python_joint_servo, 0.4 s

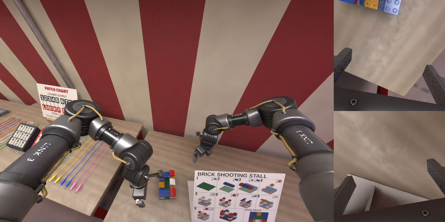R joints 84 33 -123 99 -54 -10 -52, 475 -268 133, 0 1 -100, 45 -89 0, 110. L joints 85 4 -118 127 -70 -21 -63, 311 83 190, 0 -1 -100, -100 8 0, 110. Torso joints 900. Base. Head -6 40. Camera 135 -9 825, 76 -8 -64, -10 -99 0
right.servo_j([1.474, 0.572, -2.154, 1.728, -0.946, -0.172, -0.913])
right.gripper.move(0.110)
left.servo_j([1.477, 0.064, -2.055, 2.221, -1.221, -0.372, -1.107])
left.gripper.move(0.110)
torso.move(0.900)
base.move(0.000, 0.000, 0.000)
head.move(-0.100, 0.701)

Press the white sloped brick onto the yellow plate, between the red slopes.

right.servo_j([1.473, 0.572, -2.154, 1.726, -0.945, -0.172, -0.915])
left.servo_j([1.493, 0.169, -2.090, 2.379, -1.239, -0.432, -1.066])
